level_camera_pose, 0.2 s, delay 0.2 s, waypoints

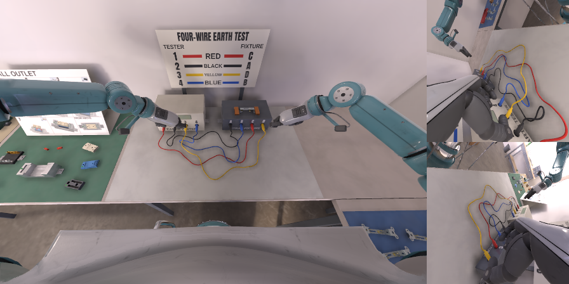R 282 447 385, 9 91 40, -99 13 -6, 26, tips 17 19 106, 16 75 108, 6 44 74. L -169 447 379, -10 91 40, -99 -12 3, 25, tips 17 -19 107, 16 -74 108, 6 -43 74. Base. Head -1 56. Camera 589, 0 83 56, 100 0 0
R571612346509591540401513494026t500500500i500500500m500500500 L458612345490591540401488503025t500500500i500500500m500500500 B500500500 E500500

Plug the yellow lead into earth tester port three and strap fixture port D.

R572613343510591540401512498026 L456613342489591540401488500026t500500499 E499500
